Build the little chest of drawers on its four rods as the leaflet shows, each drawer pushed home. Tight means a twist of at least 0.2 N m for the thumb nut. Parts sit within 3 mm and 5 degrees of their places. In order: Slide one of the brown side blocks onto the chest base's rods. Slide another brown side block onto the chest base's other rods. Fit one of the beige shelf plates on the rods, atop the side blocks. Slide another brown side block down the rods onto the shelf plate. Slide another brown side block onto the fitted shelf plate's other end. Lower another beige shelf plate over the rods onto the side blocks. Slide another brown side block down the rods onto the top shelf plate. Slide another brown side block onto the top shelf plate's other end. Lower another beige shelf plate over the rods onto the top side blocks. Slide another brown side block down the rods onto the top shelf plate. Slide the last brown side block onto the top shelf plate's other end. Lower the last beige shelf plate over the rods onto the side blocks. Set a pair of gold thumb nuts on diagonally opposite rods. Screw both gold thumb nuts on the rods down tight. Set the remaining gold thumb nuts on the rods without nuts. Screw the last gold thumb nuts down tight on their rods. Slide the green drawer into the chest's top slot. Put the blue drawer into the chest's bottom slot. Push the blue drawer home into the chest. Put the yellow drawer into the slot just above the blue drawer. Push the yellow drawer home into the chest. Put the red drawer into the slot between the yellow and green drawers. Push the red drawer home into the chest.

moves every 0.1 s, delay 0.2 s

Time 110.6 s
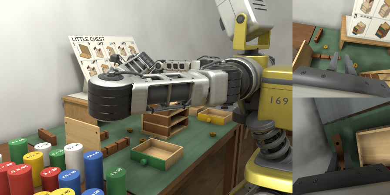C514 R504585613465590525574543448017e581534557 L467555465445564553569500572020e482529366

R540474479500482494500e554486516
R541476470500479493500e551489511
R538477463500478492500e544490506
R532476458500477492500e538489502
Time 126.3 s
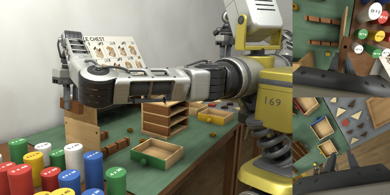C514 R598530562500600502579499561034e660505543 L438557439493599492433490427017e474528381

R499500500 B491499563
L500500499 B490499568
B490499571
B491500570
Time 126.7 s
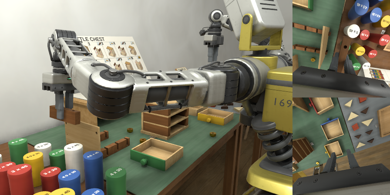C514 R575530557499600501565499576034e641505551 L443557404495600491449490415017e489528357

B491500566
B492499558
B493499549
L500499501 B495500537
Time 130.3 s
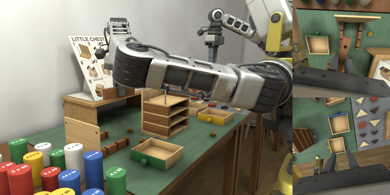C514 R581530548499600502560499580034e647505545 L481547454499600502446498584017e493513387

L535493533500543500500e507489531
L537494531500543500500e507494532
L538496529499542500500e509492530
L534499524499536501500e510489525
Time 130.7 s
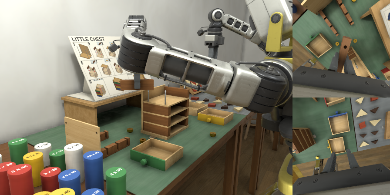C514 R581530548499600501560499580034e646505545 L498543472500600502518498598017e496508401

L528502518499529501500e508495520
L517505510500518500500e504500512
L507506504500508499500
L502503501
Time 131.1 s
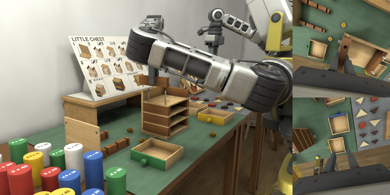C514 R581530548499600502560499580034e647505545 L509544480500600500557500582017e499506411

hold
hold
hold
L500501500500500501500
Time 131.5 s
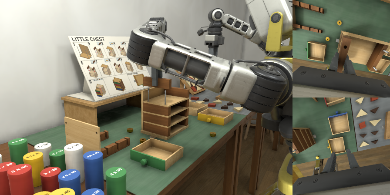C514 R581530548499600501560499580034e647505545 L510545480500600500560500580017e499506411

L500503500
L500504500
L500504500
L500507500
L500511500
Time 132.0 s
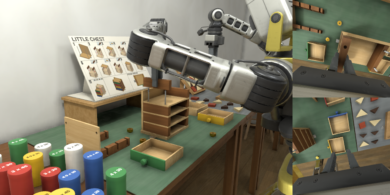C514 R581530548499600502560499580034e647505545 L510546480499600500560500580017e499507411

L500519500
L500525500
L500525500
L500520500
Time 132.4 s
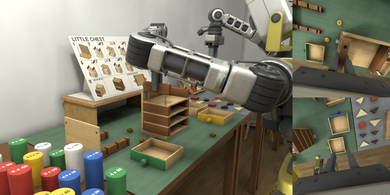C514 R581530548499600502560499580034e647505545 L510553480499600500560500580017e497511410

L500513499
L499506500500500500517
L500502500
hold
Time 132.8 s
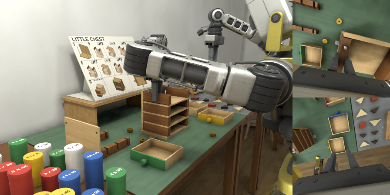C514 R581530548499600501560499580034e647505545 L510560480500600500560500580020e496514410

hold
hold
hold
L500493500
L499486500e503489501
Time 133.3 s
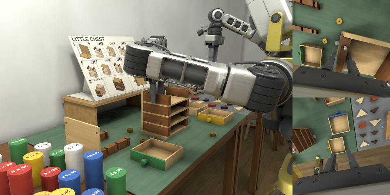C514 R581530548499600501560499580034e647505545 L510561480500600500560500580034e496514410

L498475499
L495466498500500501492
L486463494501500502500
L476468489502500502500
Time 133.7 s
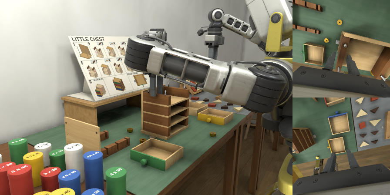C514 R581530548499600501560499580034e647505545 L509548479498600500560501580026e498509410

L464482484503500503500
L455496480504500505500e492502472
L450507478504500505500e491507469
L449512477504500505500e492510469
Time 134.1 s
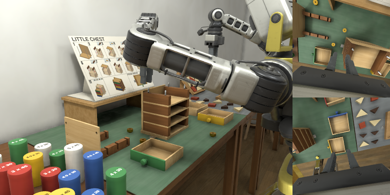C514 R581530548499600501560499580034e647505545 L492542471493600505560500580026e496507401

L449515477504500505500e494511470
L449515477504500506500
L448515477504500506500
L448514477504500505500
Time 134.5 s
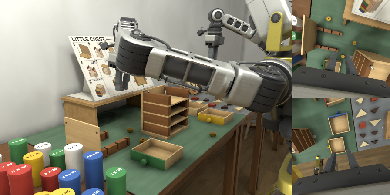C514 R581530548499600501560499580034e647505545 L472548462486598510560500580026e494512388

L449514477504500505500
L449514477504500506500
L451515478504500506500e500508486
L456515480504500505500
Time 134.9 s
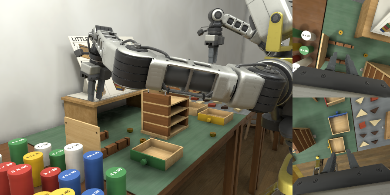C514 R581530548499600501560499580034e647505545 L449554451478596516560500580026e493517380

L468512486503500504500
L480509491
L490505496501500501500
hold
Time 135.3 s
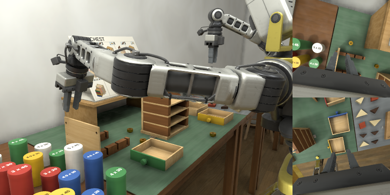C514 R581530547499600502560499580034e647505545 L435560444473594520560500580026e493520377

hold
hold
hold
B499500500
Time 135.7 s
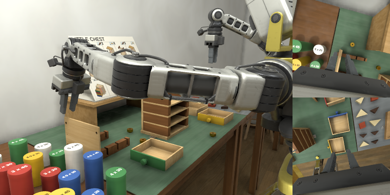C514 R581530548499600501560499580034e647505545 L434560444473594521560500580026e493521377

B490500500
B476500500
L502498499 B465500500
B463500500
B473500500
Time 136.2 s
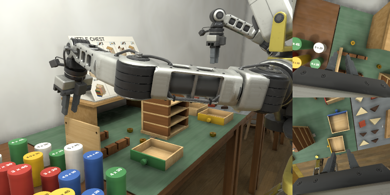C514 R586530544499600501560499580034e654505540 L439560440473594520560500580026e500521371

hold
hold
hold
hold
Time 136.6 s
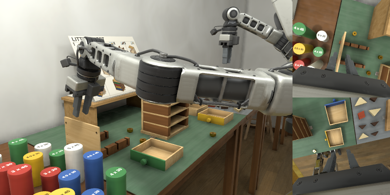C514 R594530537499600502560499580034e659505536 L447559434473594521560500580026e506521367

hold
hold
L500507500
L501515499
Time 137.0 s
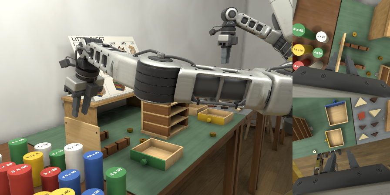C514 R593530538499600501560499580034e659505536 L446560435473594521560500580026e505521367

L501526499
L500533499
L500533500
L500528500
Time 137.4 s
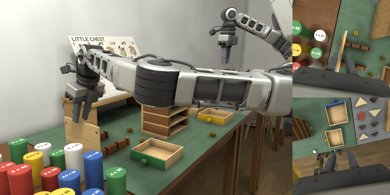C514 R593530538499600501560499580034e659505536 L447568434473594521560500580026e505525366

L501519500
L500510500
L500504500
hold
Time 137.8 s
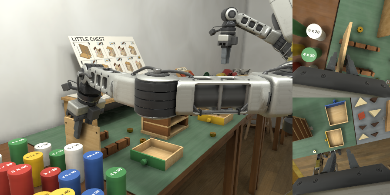C514 R593530538499600501560499580034e659505536 L447579434473594521560500580026e505529365

hold
L500500500500500500474
hold
hold
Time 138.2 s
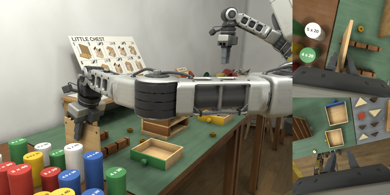C514 R593530538499600502560499580034e659505536 L447579434473594521560500580026e505529365

hold
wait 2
R495502500502499503500 L500494500
R488504499505498508500 L500486500
R479507498508496514500 L500471500
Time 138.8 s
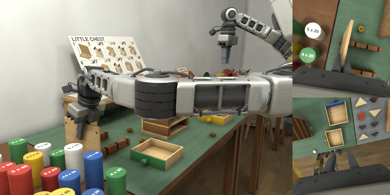C514 R593530538499600502560499580034e659506536 L447579434473594520560500580005e505529365

R471509498511494519500 L500459500e501482502
R467509497513493522500 L500449501500499500500e501478506
R465509496513493524500 L502445502501497500500e503478505
R464509497514493524500 L507452505506490499500e502482502
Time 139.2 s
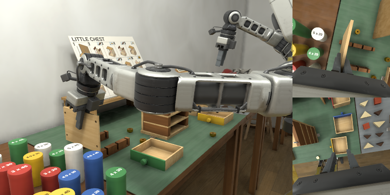C514 R583533537475596514554502584034e663509536 L447565434473594521560500580005e505522367

R465508497514493524500 L512463510511482498500
R466507495513493524500 L517477514515474496500
R469506495512493522500 L521485518520468495500
R477504496509494517500 L523488519522466493500
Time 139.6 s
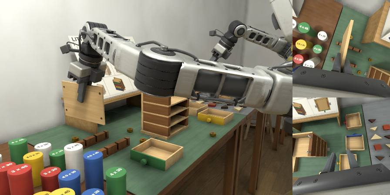C514 R567537535441576527544502590034e667515537 L451546438470592526543489590005e506516366

R486502497506496511500 L524489519523466491500
R494501498503498505500 L524489520524467490500e502500491
R498501500 L524488520525468489500e502499492
L524488519526469487500e501501495
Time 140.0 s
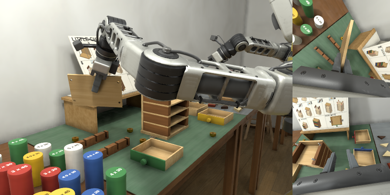C514 R558538533424558530537500593034e668519537 L461541446463584539492456589005e507517361

L524488519526469486500e501501496
L524489519527470484500
L524488519528472483500
L524488519528474483500
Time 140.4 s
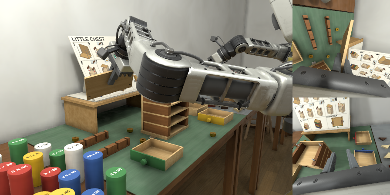C514 R558539533424558530537500593034e668519537 L471535455456574551447433551005e507518359

L524487519528475482500
L524488519529476480500
L524488519529477479500
L524488519529479478500
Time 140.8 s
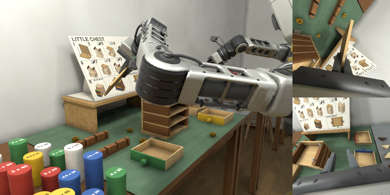C514 R558538533424558530537500593034e668519537 L482530464451561562420440495005e507520361

L525487519530480478500e497504513
L525488519531482477500e497506514
L525488519531484476500e497509518
L524492518531485474500e497514520
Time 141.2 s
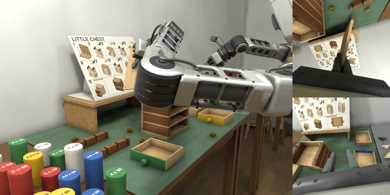C514 R558538533424558530537500593034e668519537 L492524472447547571416481450005e505522368

L524497518531486474500e498517523
L524506518531488474500
L525515518531490473500
L525522518531492473500
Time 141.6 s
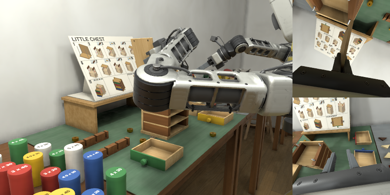C514 R558539533424558530537500593034e668519537 L503522481445531578432539437005e504530377

L525525518531493473500
L525527518532495472500e516553522
L525527517531496472500e521555518
L522527515527498476500e525552514
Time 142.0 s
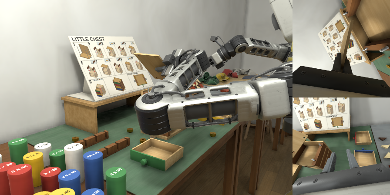C514 R558539533424558530537500593034e668519537 L514532489445515582465586462005e508552388

L517525512522499481500e528549508
L511519507513500488500e524537502
L505512503506500495500e516522499
L501506501
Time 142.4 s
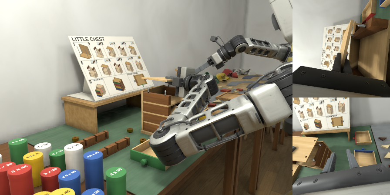C514 R558539533424558530537500593034e668519537 L523544495446502584498600497005e519573392

L500502500
L500500500500500500500
hold
hold
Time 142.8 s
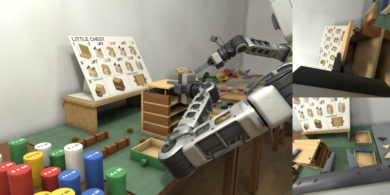C514 R558539533424558530537500593034e668519537 L523546495446500584500600500005e521575392

L499500500500499500500e504504501
L499502499e507508501
L499503499501499500500e507509500
L500503500e507509499
L500506500
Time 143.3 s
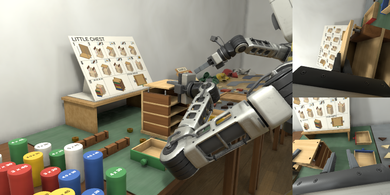C514 R558539533424558530537500593034e668519537 L523547495445500583500600500005e523578392

L500508500
L500510500
L500510500
L500507500
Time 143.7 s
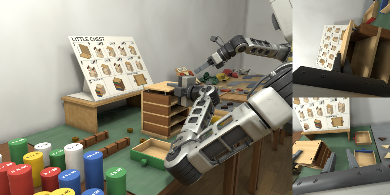C514 R558538533424558530537500593034e668519537 L523549495444499583500600501005e525580390

L500505500500500500515
hold
hold
hold
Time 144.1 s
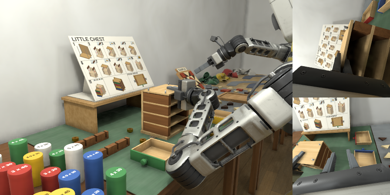C514 R558539533424558530537500593034e668519537 L523552495444499583500600501020e526581389

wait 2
L503500496
L506500490
L511500482e500502490
L515500476e501503487
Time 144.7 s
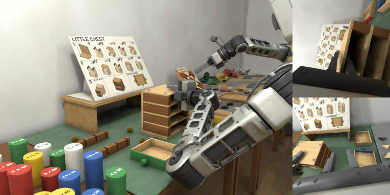C514 R558539533424558530537500593034e668519537 L524552494444499583500600501020e526582388

L517500473e504505485
L517497474500500500524e504505487
L513488481e501501498
L508476489e497495511
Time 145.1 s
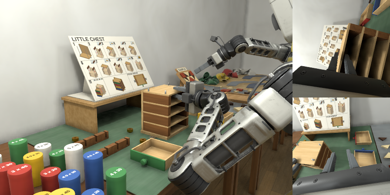C514 R558538533424558530537500593034e668519537 L531552484445500583500600501026e527584382

L502463498e492488525
L497455504e490480535
L496453504e489477536
L498455500e491476533
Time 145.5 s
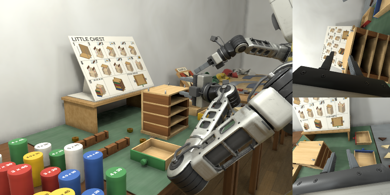C514 R558539533424558530537500593034e668519537 L533540480444499583500600501044e524579391

L502460496e493476529
L505465494e495477526
L505474494
L504484495
